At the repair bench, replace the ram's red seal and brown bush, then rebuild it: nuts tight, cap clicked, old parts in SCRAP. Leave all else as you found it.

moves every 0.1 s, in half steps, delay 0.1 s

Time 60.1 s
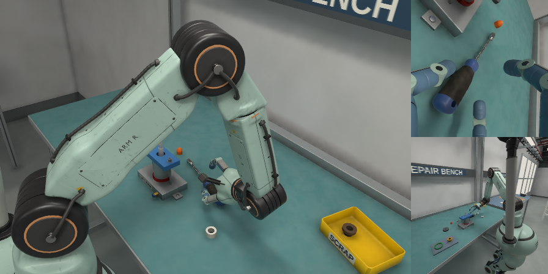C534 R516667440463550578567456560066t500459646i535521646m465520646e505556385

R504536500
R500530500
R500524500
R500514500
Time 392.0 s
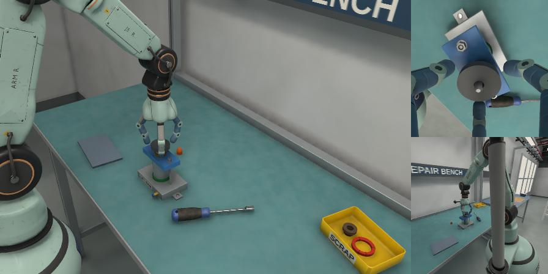C534 R476648458499600501593501464068t500458647i536521647m464521647e426530414

hold
R500488500
R500466500
R501452502
R503448505
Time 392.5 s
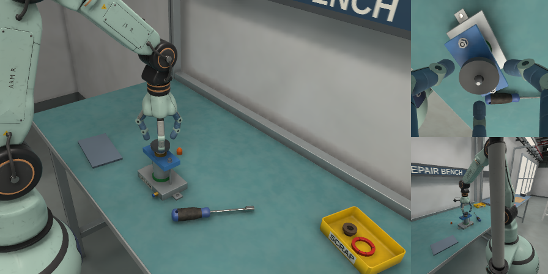C534 R476643458499600501593501464068t500458647i536521647m464521647e424529412

R506460521
R512484543500500500500
R519508566
R525524582
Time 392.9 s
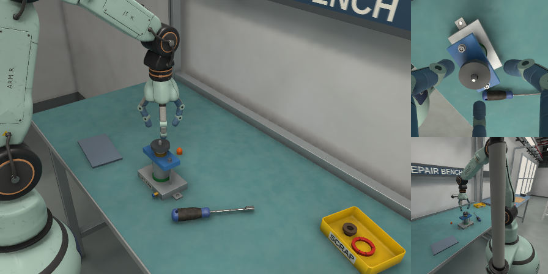C534 R477636463500600501593501464068t500458647i536521647m464521647e423529412

R525536590
R525544592501500497500
R524554584
R521564570
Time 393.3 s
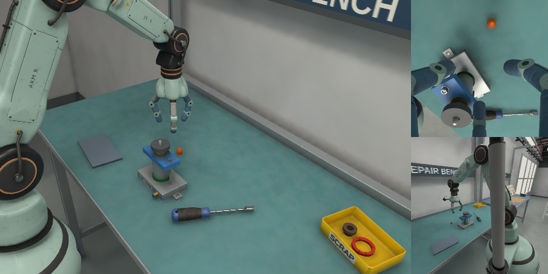C534 R483645484500600500593500464068t500458647i536521647m464521647e433536426

R515570553
R511570537
R507566523
R503560514
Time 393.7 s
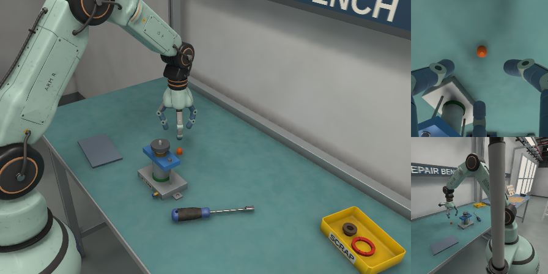C534 R486659494500600500593500464068t500458647i536521647m464521647e441545438

R502552508
R502542504
R501530502
R500512500
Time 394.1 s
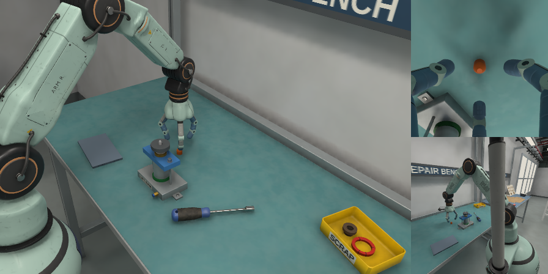C534 R486670496500600500593500464068t500458647i536521647m464521647e445551443

hold
hold
R499512498t500512500i490494500m511494500
R501524497
